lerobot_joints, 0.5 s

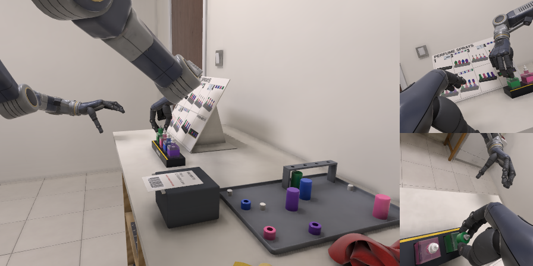R joints 8 61 -45 36 75 -80 -80, 600 -44 918, 0 0 -100, -5 100 0, 13, tips 14 34 123, 23 62 125, 5 61 124, -10 40 62, -21 40 56. L joints 16 43 25 35 65 -91 -84, 604 199 929, 16 -73 -66, -57 48 -66, 96, tips 15 12 123, 21 -106 124, 4 -106 125, -13 -107 122, -28 -104 102. Torso joints 654. Base. Camera -263 -584 1149, 89 39 -24, 41 -91 1
{"right_j1.pos": 7.6, "right_j2.pos": 61.4, "right_j3.pos": -45.3, "right_j4.pos": 36.0, "right_j5.pos": 74.8, "right_j6.pos": -80.0, "right_j7.pos": -79.6, "right_grip.pos": 13, "right_thumb_x.pos": 14.2, "right_thumb_y.pos": 33.7, "right_thumb_z.pos": 123.1, "right_index_x.pos": 23.1, "right_index_y.pos": 62.0, "right_index_z.pos": 125.3, "right_middle_x.pos": 5.4, "right_middle_y.pos": 60.9, "right_middle_z.pos": 123.9, "right_ring_x.pos": -9.7, "right_ring_y.pos": 40.1, "right_ring_z.pos": 61.7, "right_little_x.pos": -20.7, "right_little_y.pos": 39.8, "right_little_z.pos": 55.7, "left_j1.pos": 16.1, "left_j2.pos": 42.7, "left_j3.pos": 25.2, "left_j4.pos": 35.4, "left_j5.pos": 64.9, "left_j6.pos": -90.7, "left_j7.pos": -84.1, "left_grip.pos": 100, "left_thumb_x.pos": 15.1, "left_thumb_y.pos": 12.0, "left_thumb_z.pos": 123.1, "left_index_x.pos": 21.1, "left_index_y.pos": -105.7, "left_index_z.pos": 124.2, "left_middle_x.pos": 4.0, "left_middle_y.pos": -106.2, "left_middle_z.pos": 125.3, "left_ring_x.pos": -12.5, "left_ring_y.pos": -106.9, "left_ring_z.pos": 121.5, "left_little_x.pos": -28.1, "left_little_y.pos": -104.4, "left_little_z.pos": 102.2, "t1.pos": 654.2, "forward.pos": 0.0, "left.pos": 0.0, "turn_left.pos": 0.0}

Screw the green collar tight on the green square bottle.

{"right_j1.pos": 16.2, "right_j2.pos": 46.9, "right_j3.pos": -47.9, "right_j4.pos": 65.5, "right_j5.pos": 48.0, "right_j6.pos": -65.3, "right_j7.pos": -24.9, "right_grip.pos": 0, "right_thumb_x.pos": 17.1, "right_thumb_y.pos": 49.7, "right_thumb_z.pos": 117.1, "right_index_x.pos": 21.7, "right_index_y.pos": 50.4, "right_index_z.pos": 121.3, "right_middle_x.pos": 5.7, "right_middle_y.pos": 53.8, "right_middle_z.pos": 121.0, "right_ring_x.pos": -9.6, "right_ring_y.pos": 40.9, "right_ring_z.pos": 57.1, "right_little_x.pos": -21.1, "right_little_y.pos": 40.6, "right_little_z.pos": 52.4, "left_j1.pos": 16.3, "left_j2.pos": 42.8, "left_j3.pos": 25.2, "left_j4.pos": 34.9, "left_j5.pos": 64.8, "left_j6.pos": -90.6, "left_j7.pos": -84.4, "left_grip.pos": 100, "left_thumb_x.pos": 15.0, "left_thumb_y.pos": 12.0, "left_thumb_z.pos": 123.1, "left_index_x.pos": 21.1, "left_index_y.pos": -105.7, "left_index_z.pos": 124.2, "left_middle_x.pos": 4.0, "left_middle_y.pos": -106.2, "left_middle_z.pos": 125.3, "left_ring_x.pos": -12.6, "left_ring_y.pos": -106.9, "left_ring_z.pos": 121.5, "left_little_x.pos": -28.2, "left_little_y.pos": -104.4, "left_little_z.pos": 102.2, "t1.pos": 655.5, "forward.pos": 0.0, "left.pos": 0.1, "turn_left.pos": 0.0}
